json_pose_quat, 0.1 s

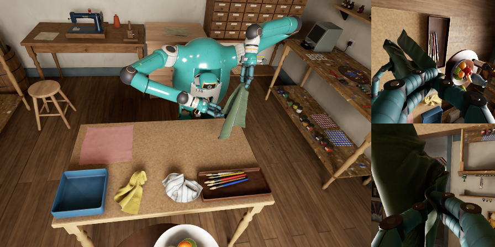R 394 35 223, 31 91 -26, -95 30 -8, 0, tips 0 -5 146, 12 3 148, -12 3 147. L 438 101 437, 49 -9 -87, 87 0 49, 0, tips 0 4 145, 12 -2 146, -12 -3 148. Base. Camera 1262 -337 1000, -71 14 -69, 13 99 7
{"right": {"position": [0.394, 0.035, 0.223], "rotation": [0.508, -0.490, 0.626, 0.333], "gripper": 0.000, "thumb": [0.000, -0.005, 0.146], "index": [0.012, 0.003, 0.148], "middle": [-0.012, 0.003, 0.147]}, "left": {"position": [0.438, 0.101, 0.437], "rotation": [0.211, 0.691, 0.676, 0.146], "gripper": 0.000, "thumb": [0.000, 0.004, 0.145], "index": [0.012, -0.002, 0.146], "middle": [-0.012, -0.003, 0.148]}, "base": [0.000, 0.000, 0.000]}

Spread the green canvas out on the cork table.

{"right": {"position": [0.397, 0.028, 0.226], "rotation": [0.492, -0.533, 0.616, 0.307], "thumb": [0.000, 0.017, 0.133], "index": [0.012, -0.016, 0.138], "middle": [-0.012, -0.013, 0.138]}, "left": {"position": [0.442, 0.106, 0.434], "rotation": [0.213, 0.689, 0.676, 0.153], "thumb": [0.000, -0.018, 0.132], "index": [0.012, 0.015, 0.137], "middle": [-0.012, 0.017, 0.137]}}
